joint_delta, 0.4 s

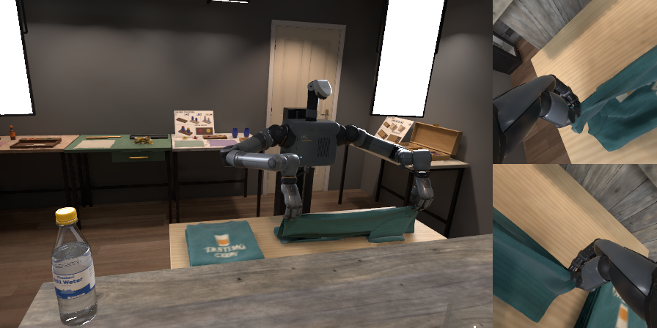R joints 34 70 -25 99 -111 86 -153, 521 -278 152, -37 0 -93, 93 -1 -37, 0, tips 17 47 120, 25 60 125, 6 60 124, -13 54 121. L joints 27 68 -22 113 65 -89 37, 533 321 153, -37 0 -93, -93 1 37, 0, tips 18 -45 121, 25 -61 125, 6 -59 125, -13 -53 121. Torso joints 647. Base. Camera 1677 -775 729, -93 24 -28, 24 97 3

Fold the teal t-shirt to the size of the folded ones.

R523457466437469476475500t504522488i498481492m500490496r500500500 L536457451428465524476500t503475487i498522491m500510496r500500500 B500500500
